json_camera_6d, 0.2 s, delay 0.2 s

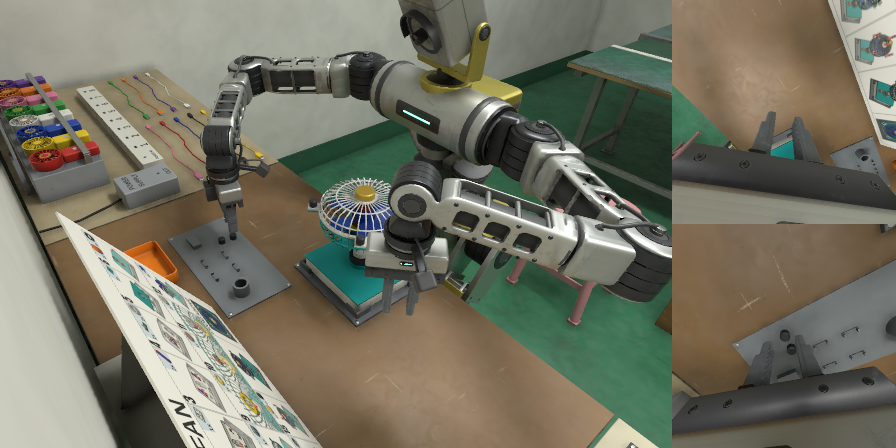R -241 -5 1079, -2 79 61, 40 57 -72, 32. L 96 123 719, -2 79 62, -99 -9 9, 24. Base. Camera 718, 2 -79 -62
{"right": {"position": [-0.241, -0.005, 1.079], "rotation": [0.916, -0.232, 0.326, 0.400, 0.569, -0.718], "gripper": 0.032}, "left": {"position": [0.096, 0.123, 0.719], "rotation": [-0.122, 0.609, -0.784, -0.992, -0.090, 0.085], "gripper": 0.024}, "base": [0.000, 0.000, 0.000]}

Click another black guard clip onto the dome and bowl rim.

{"right": {"position": [-0.242, 0.000, 1.081], "rotation": [0.917, -0.233, 0.325, 0.400, 0.568, -0.719], "gripper": 0.032}, "left": {"position": [0.096, 0.123, 0.719], "rotation": [-0.122, 0.609, -0.784, -0.992, -0.089, 0.085], "gripper": 0.024}, "base": [0.000, 0.000, 0.000]}
